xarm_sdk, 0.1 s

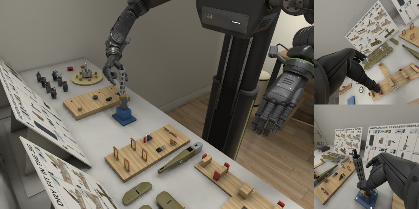R 441 -212 977, -5 74 -68, 99 12 6, 33, tips 13 8 105, 13 70 106, 5 37 62, -8 34 54, -18 33 48. L 395 327 1076, 0 0 -100, -100 0 0, 81, tips 13 10 103, 18 -89 104, 3 -90 105, -11 -90 102, -24 -88 86. Base. Camera 884 454 1384, -59 -60 -54, -73 68 4
right.set_servo_cartesian([441.4, -211.7, 977.1, 174.9, -47.3, 100.8])
right.set_gripper_position(344)
right.move_thumb(12.6, 8.2, 104.7)
right.move_index(12.6, 70.1, 105.6)
right.move_middle(5.0, 36.8, 62.4)
right.move_ring(-8.4, 34.2, 54.3)
right.move_little(-18.4, 33.2, 48.3)
left.set_servo_cartesian([394.9, 327.2, 1076.2, 179.9, -0.1, -90.1])
left.set_gripper_position(850)
left.move_thumb(12.6, 10.3, 103.3)
left.move_index(17.8, -89.0, 104.3)
left.move_middle(3.3, -89.5, 105.3)
left.move_ring(-10.6, -90.1, 102.1)
left.move_little(-23.6, -87.9, 85.7)
base.move(0.0, 0.0, 0.0)

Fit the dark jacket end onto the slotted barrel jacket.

right.set_servo_cartesian([447.2, -252.5, 965.2, 176.4, -45.0, 95.1])
right.set_gripper_position(348)
right.move_thumb(12.7, 8.3, 104.7)
right.move_index(12.6, 70.3, 105.6)
right.move_middle(5.2, 37.0, 62.4)
right.move_ring(-8.4, 34.3, 54.8)
right.move_little(-17.4, 33.2, 49.3)
left.set_servo_cartesian([394.7, 327.1, 1076.4, 179.9, -0.1, -90.0])
